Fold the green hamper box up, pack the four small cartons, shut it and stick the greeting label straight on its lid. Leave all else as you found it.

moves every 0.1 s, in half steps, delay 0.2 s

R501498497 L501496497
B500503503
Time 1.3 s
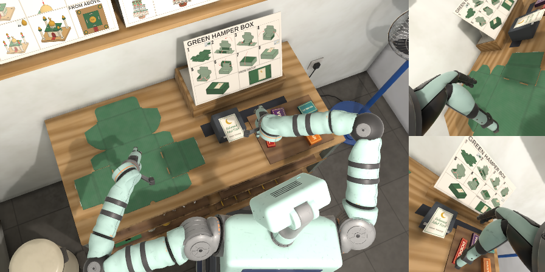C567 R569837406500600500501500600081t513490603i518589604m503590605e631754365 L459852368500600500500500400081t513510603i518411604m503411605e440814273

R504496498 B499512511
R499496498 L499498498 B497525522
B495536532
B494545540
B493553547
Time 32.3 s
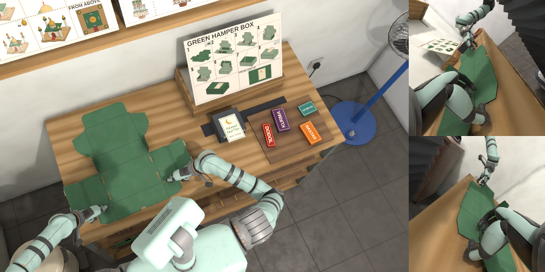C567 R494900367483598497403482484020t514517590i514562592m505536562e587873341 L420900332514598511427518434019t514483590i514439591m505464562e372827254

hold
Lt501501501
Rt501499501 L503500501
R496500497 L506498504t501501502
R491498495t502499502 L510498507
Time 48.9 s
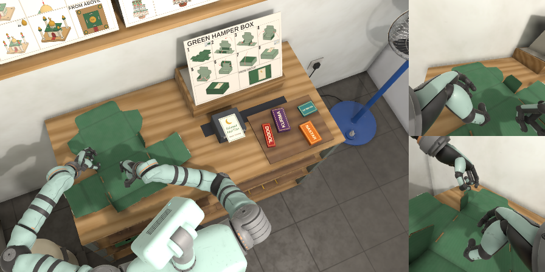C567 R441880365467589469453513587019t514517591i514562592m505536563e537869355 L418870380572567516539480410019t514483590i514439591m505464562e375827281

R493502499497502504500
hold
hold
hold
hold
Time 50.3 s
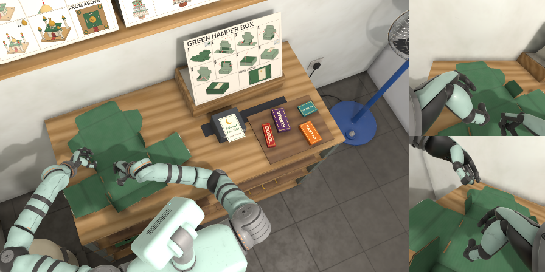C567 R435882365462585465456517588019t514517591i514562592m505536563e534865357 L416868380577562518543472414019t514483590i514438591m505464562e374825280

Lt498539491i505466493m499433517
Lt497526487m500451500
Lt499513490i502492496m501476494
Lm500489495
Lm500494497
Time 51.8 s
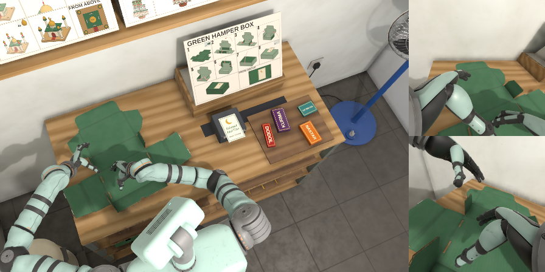C567 R435882365462585465456517588081t513491604i517587605m504583606e534865357 L416868380577562518543472414081t512531589i518390590m503389591e374825280

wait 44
R501498497 L501496497
R497498499 L499496498 B499498502
R496496500500502500500 L496496502500502500500 B499495503
R496494500 L496496502 B499492504
R492496502500502500500 L495498503 B498490505
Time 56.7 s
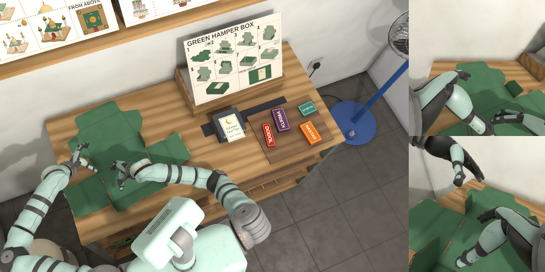C567 R435883365462586464456517588081t512490603i518589604m504589605e533865357 L415868380577562518543472414081t512531589i518390590m503389591e374825280

R489498501 L492498502500502500500 B497489506
R487496500501502502500 L487496501500504500500 B497487507
R484496499501504502500 L486496502 B497486508
R485496500500504500500 L486496504501502502500 B497486508
R485496500500504500500 L486496504501504502500 B497486508
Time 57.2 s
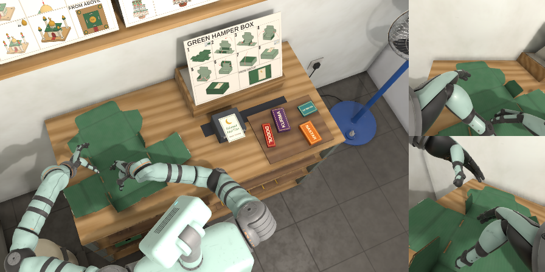C567 R435883365462585464456517588081t512490603i518589604m504589605e534864358 L416868380577561518543472414081t512531589i518390590m503389591e380826278

R486498502 L486498504500504500500 B498486508
R487498501500502500500 L488498503 B498486507
R487496501500504500500 L488496503500502500500 B497487506
R489496501 L492496502 B497489506
R492496497 L493496499 B498491505
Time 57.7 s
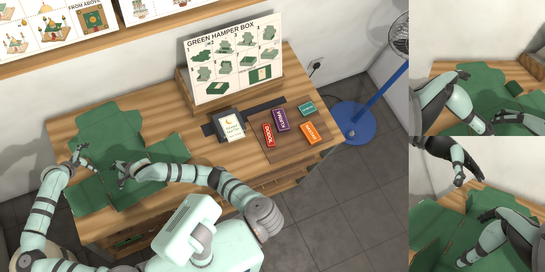C567 R435883365463586464456518588081t512490603i518589604m504589605e534863360 L416868380577562518543472414081t512531589i518390590m503389591e388827278

R494496496 L493496499500502500500 B499494504
R496496500501502502500 B499496502
R498498501
R502498499500500500500 L502496499
R504496498
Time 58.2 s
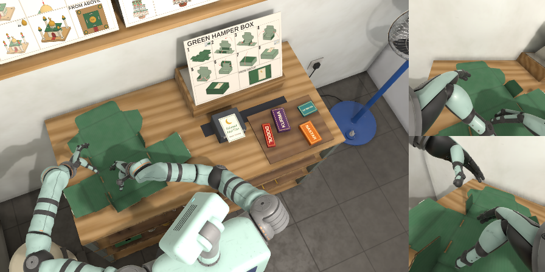C567 R435883364462585464456517588081t512490603i518589604m504589605e535862360 L416868379577562518543472414081t512531589i518390590m503389591e392828277

hold
hold
hold
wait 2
R483512501500492500500t500509501i500492501m500496500e490478516 L500508504502488495500t501497504i500505504m500504504
R465530505500486500500t500514501i500487501m500490500e480466518 L499518512505474487500t501496505i500506505m500505505
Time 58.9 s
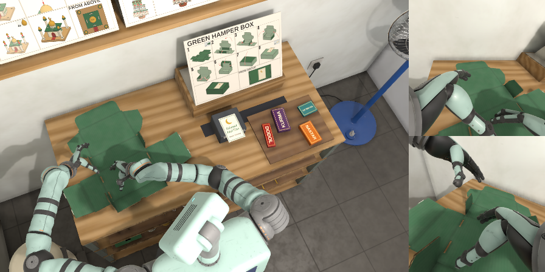C567 R435883365462585464456517588081t512490603i518589604m504589605e535862360 L416868380577562518543472414081t512531589i518390590m503389591e393828277

R469538505501490502500t500515501i500485501m500488500 L498524514506470484500t500496504i500506505m500505504
R482542500t500506500i500494500m500488500 L498524514504470485500t500497502m500504503
R494536496t500505500i500495500m500495500 L499522516505470487500t500498501
R501528497m500495500 L500524513505470487500t500498501
R502522499t500508500i500496500m500499500 L502530508504476489500t500498501i500504502m500503501
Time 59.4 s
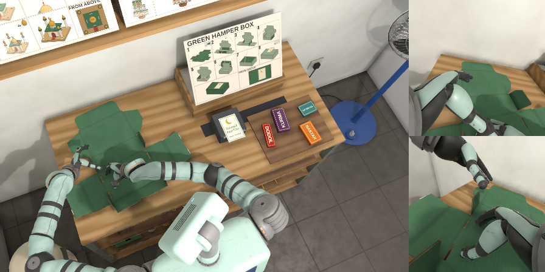C567 R429891365465586462450517585059t513504604i518574605m504577605e531858361 L415873383577552536557469424081t513527594i518396595m503395595e393831276

R502516499t500501500i500499500m500498500 L503540505504486494500t500499500i500501500m500501500
R503518496m499499501 L503550501501492497500i500499499
R503520496497500499500 L503552496i500498499m500499500
R503522496m498499502 L508530488500500500500
R503522496m498499503 L513504481
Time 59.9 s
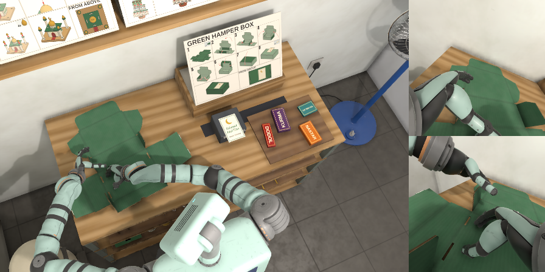C567 R428896365463586463450515585051t513508604i518571605m506572603e531859360 L414883386573544551567466434081t513525595i518398596m503397597e395836277

R502520495m497500504 L512490479
L511486482
Rm496501505 L509482482503500496500
Rm495501505 L510476480506502493500
Rm495502505 L512474473506502493500m498504501
